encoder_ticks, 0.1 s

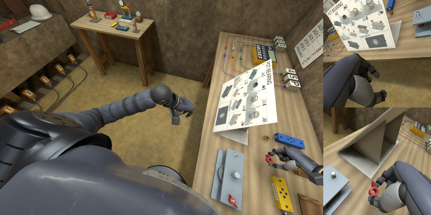R joints 3 93 -39 118 78 -17 17, 398 -351 125, -6 24 -97, 96 27 0, 8, tips 16 30 124, 16 60 126, 7 45 62, -10 43 56, -22 42 51. L joints 23 32 -43 127 37 -80 12, 411 60 151, 0 0 -100, -68 74 0, 18, tips 15 -23 124, 15 -70 125, 6 -44 75, -10 -41 66, -22 -39 60. Torso joints 800. Base. Camera 113 30 677, 48 24 -84, 44 -90 0
2077,3105,1604,3386,2940,1850,2240,8,16,30,124,16,60,126,7,45,62,-10,43,56,-22,42,51,2313,2409,1564,3494,2464,1138,2180,18,15,-23,124,15,-70,125,6,-44,75,-10,-41,66,-22,-39,60,800,0,0,2048

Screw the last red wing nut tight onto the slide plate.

2100,3047,1627,3455,2833,1758,2302,0,16,41,121,17,48,122,7,45,62,-10,43,56,-21,41,51,2313,2409,1564,3494,2464,1138,2180,19,15,-23,124,16,-70,125,6,-44,74,-10,-41,67,-21,-39,60,800,0,0,2048
